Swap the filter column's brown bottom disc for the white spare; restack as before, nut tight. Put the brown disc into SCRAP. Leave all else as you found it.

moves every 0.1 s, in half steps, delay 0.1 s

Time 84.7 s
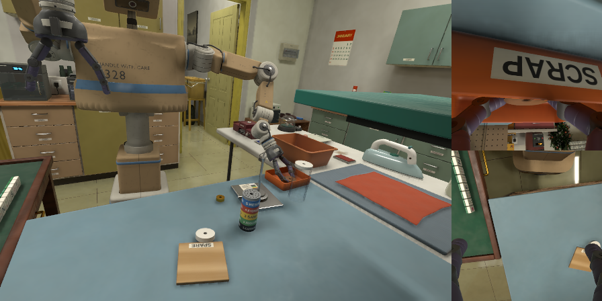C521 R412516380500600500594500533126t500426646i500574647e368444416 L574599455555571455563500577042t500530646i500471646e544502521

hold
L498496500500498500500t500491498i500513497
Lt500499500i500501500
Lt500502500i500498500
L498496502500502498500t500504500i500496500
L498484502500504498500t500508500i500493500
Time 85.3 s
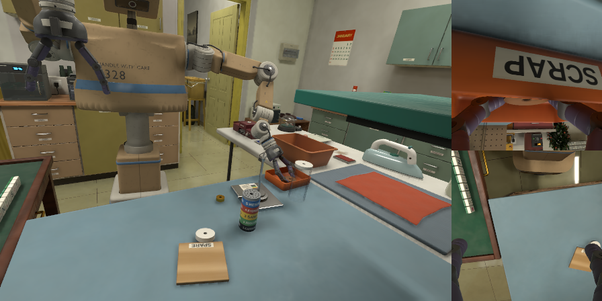C521 R412516380500600500594500533126t500426646i500574647e368444416 L574599455555571456563500578046t500531646i500469647e544502520

L498468502498506500500t500508500i500492500
L492444499498510500500t500505500i500495500
L482430496498512500500t500501500
L459434488498516500500
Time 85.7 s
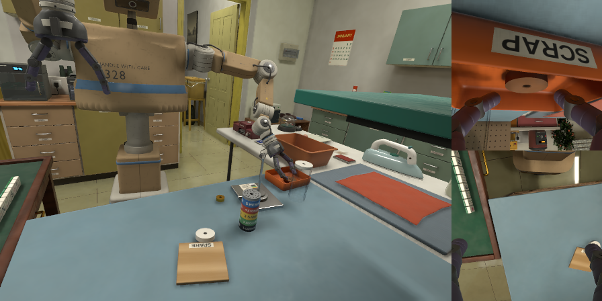C521 R413516380500600500594500533126t500426646i500574647e368444416 L573594454553571453566500575061t500539646i500462647e544500526

L436448478498518498500
L414474470498518498500
L399494465498518500500
L389506464498518500500
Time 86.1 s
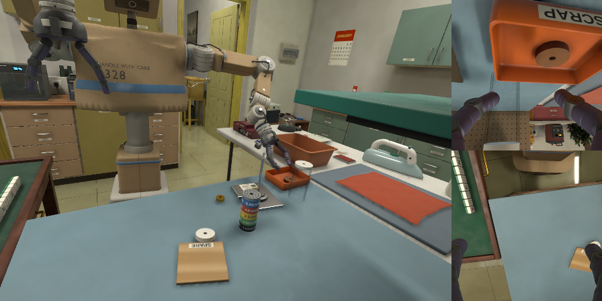C521 R412516380500600500594500533126t500426646i500574647e368444416 L561584450548569446575500567060t500539646i500462647e543497531

L389508464496518500500
L389508460496518500500
L391508456498518498500
L396510447498518498500e494550411
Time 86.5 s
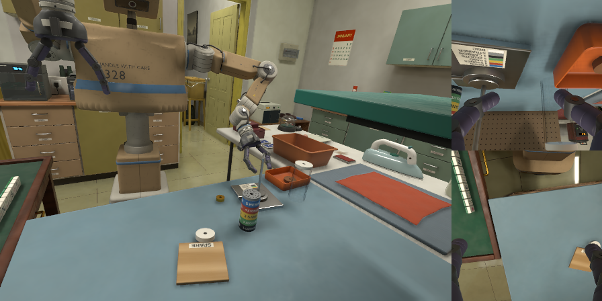C521 R412516380500600500594500533126t500426646i500574647e368444416 L539585442540569439582501557060t500538646i500462647e544503521

L405510435496518500500e488544409
L421508421496518500500
L432508410498520498500
L442506402498520498500
